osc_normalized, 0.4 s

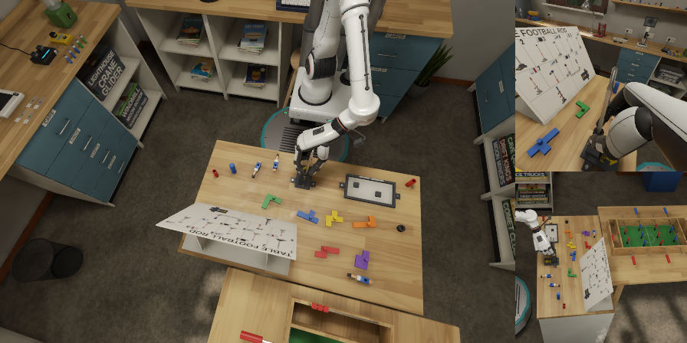R 558 18 122, 43 1 -90, 9 -100 3, 8, tips 23 45 176, 22 84 177, 10 64 90, -15 61 80, -31 59 73. Base. Camera 947 -27 958, -38 -15 -91, -23 97 -6

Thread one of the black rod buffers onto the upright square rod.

[0.004, -0.001, -0.362, 0.000, 0.000, 0.000, 1.00, -0.001, -0.002, -0.001, -0.001, -0.006, -0.002, -0.006, -0.007, 0.017, -0.002, -0.004, 0.008, 0.000, -0.006, 0.006, 0.000, 0.000, 0.000]
